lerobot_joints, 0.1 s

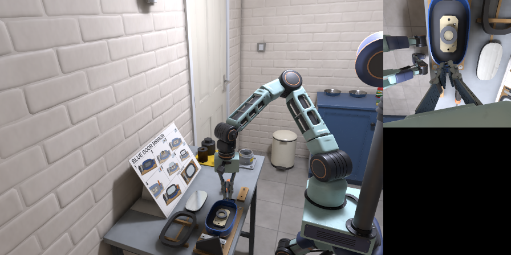R joints 47 43 86 121 132 -66 -46, 393 119 908, -1 0 -100, 95 32 -1, 7. Torso joints 277. Base. Camera 107 967 1601, 42 -82 -40, -90 -43 -6
{"j1.pos": 47.5, "j2.pos": 43.5, "j3.pos": 86.3, "j4.pos": 121.2, "j5.pos": 131.7, "j6.pos": -66.1, "j7.pos": -46.0, "grip.pos": 5, "t1.pos": 277.3, "forward.pos": 0.0, "left.pos": 0.0, "turn_left.pos": 0.0}

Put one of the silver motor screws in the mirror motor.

{"j1.pos": 42.2, "j2.pos": 43.9, "j3.pos": 83.0, "j4.pos": 120.7, "j5.pos": 130.5, "j6.pos": -63.8, "j7.pos": -42.0, "grip.pos": 0, "t1.pos": 277.3, "forward.pos": 0.0, "left.pos": 0.0, "turn_left.pos": 0.0}
